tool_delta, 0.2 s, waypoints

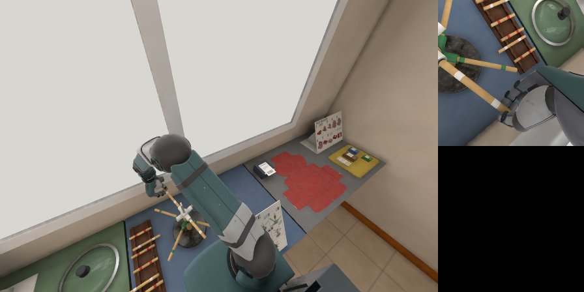R -304 727 436, 42 80 42, -58 60 -55, 7, tips 15 35 124, 24 57 125, 6 57 125. Base. Camera 966, 0 67 74, 100 0 0

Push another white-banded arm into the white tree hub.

R503500501500500500493t501510497i499495498m500495498
